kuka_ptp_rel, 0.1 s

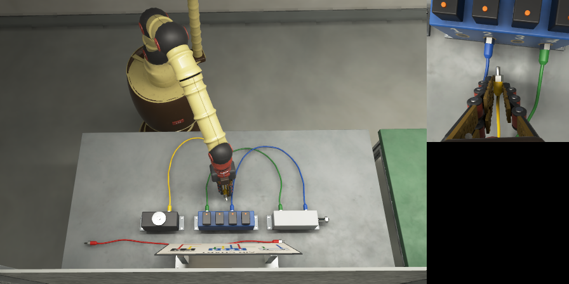R joints -7 13 34 79 -2 42 19, 683 79 65, 19 0 -98, -17 -98 -3, 15. Torso joints 139. Base. Camera 1115 -87 1546, -40 12 -91, 33 94 -2

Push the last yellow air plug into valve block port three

PTP_REL {A1 0.80, A2 1.89, A3 -0.77, A4 -1.82, A5 -0.06, A6 2.01, A7 0.42}
GRIP(0.5)
